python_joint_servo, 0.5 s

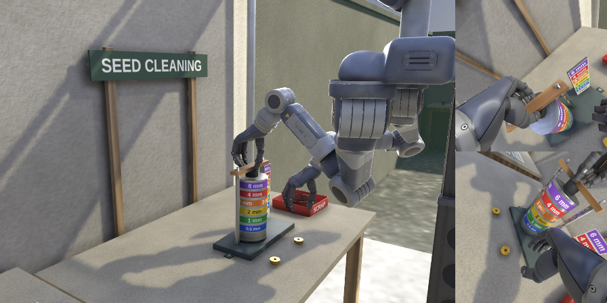R joints 82 54 -119 124 41 -53 8, 346 -128 110, 0 1 -100, 71 70 0, 44, tips 15 17 124, 21 76 126, 4 76 125, -13 77 122, -28 79 109. L joints -68 47 45 106 -40 -96 -5, 466 -6 263, 0 -1 -100, -99 12 0, 26, tips 15 -25 125, 21 -67 126, 4 -65 125, -13 -64 122, -28 -62 109. Torso joints 610. Base. Camera -139 1008 561, 55 -81 -21, -83 -56 0
right.servo_j([1.437, 0.948, -2.070, 2.158, 0.717, -0.926, 0.136])
right.gripper.move(0.044)
right.move_thumb(0.015, 0.017, 0.124)
right.move_index(0.021, 0.076, 0.126)
right.move_middle(0.004, 0.076, 0.125)
right.move_ring(-0.013, 0.077, 0.122)
right.move_little(-0.028, 0.079, 0.109)
left.servo_j([-1.191, 0.813, 0.781, 1.849, -0.701, -1.679, -0.079])
left.gripper.move(0.026)
left.move_thumb(0.015, -0.025, 0.125)
left.move_index(0.021, -0.067, 0.126)
left.move_middle(0.004, -0.065, 0.125)
left.move_ring(-0.013, -0.064, 0.122)
left.move_little(-0.028, -0.062, 0.109)
torso.move(0.610)
base.move(0.000, 0.000, 0.000)

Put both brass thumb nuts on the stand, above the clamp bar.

right.servo_j([1.457, 0.749, -2.310, 2.024, 0.388, -0.842, 0.238])
right.move_thumb(0.015, 0.016, 0.125)
right.move_little(-0.027, 0.079, 0.109)
left.servo_j([-1.181, 0.843, 0.761, 1.852, -0.721, -1.707, -0.092])
left.gripper.move(0.046)
left.move_thumb(0.015, -0.015, 0.124)
left.move_index(0.021, -0.077, 0.126)
left.move_middle(0.004, -0.077, 0.125)
left.move_ring(-0.013, -0.078, 0.122)
left.move_little(-0.028, -0.079, 0.109)
